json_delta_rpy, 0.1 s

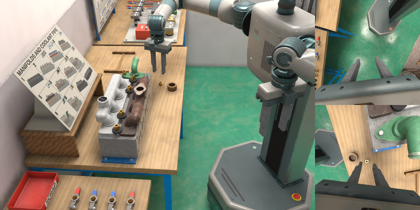R 461 -373 94, 0 0 -100, 70 -72 0, 40. L 354 403 289, 0 0 -100, -100 2 0, 58. Base. Camera 912 1019 970, -24 -76 -60, -94 33 -4

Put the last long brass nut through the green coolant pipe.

{"right": {"position": {"x": -0.5, "y": -1.0, "z": -4.5}}}
